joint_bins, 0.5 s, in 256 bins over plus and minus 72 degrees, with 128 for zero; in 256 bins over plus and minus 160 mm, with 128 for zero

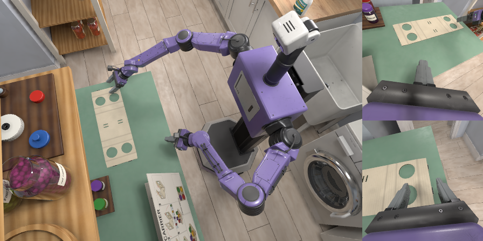R joints 67 44 95 50 70 26 3, 752 -419 828, 74 2 -67, 3 -100 0, 68. L joints 104 40 57 124 12 51 75, 510 34 926, 66 -41 -64, -53 -85 0, 0. Torso joints 753. Base. Camera 574 371 2039, -13 -35 -93, -96 29 3

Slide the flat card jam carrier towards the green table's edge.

124 123 129 120 134 123 122 184 128 128 128 128 128 128 128 0 128 128 128 128
